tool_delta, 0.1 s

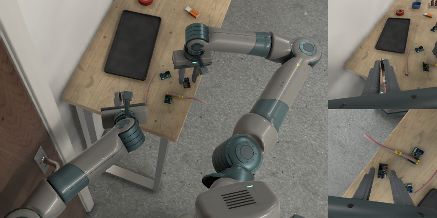R 170 1282 758, 0 100 0, -99 0 -17, 38. L -63 1147 606, -14 63 76, 98 0 18, 11. Camera 1313, 6 89 44, 100 -7 0

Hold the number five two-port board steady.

R500501515500500500500 L500500500500500500489
